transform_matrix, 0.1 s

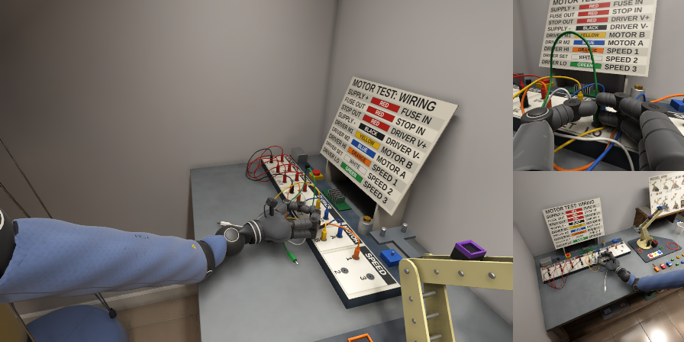R 934 -324 69, 99 11 -2, 11 -99 0, 0, tips 0 -14 160, 15 6 161, -15 12 161. Base. Camera 543 -840 538, 34 81 -47, 92 -39 0
matrix: 0.023 0.110 0.994 0.934 0.005 -0.994 0.110 -0.324 1.000 0.002 -0.024 0.069; gripper: 0.000; thumb: 0.000 -0.014 0.160; index: 0.015 0.006 0.161; middle: -0.015 0.012 0.161
base: 0.000 0.000 0.000

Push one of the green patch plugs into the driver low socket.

matrix: 0.025 0.111 0.994 0.934 0.004 -0.994 0.111 -0.323 1.000 0.002 -0.025 0.060; thumb: 0.000 0.004 0.148; index: 0.015 -0.010 0.151; middle: -0.015 -0.003 0.152
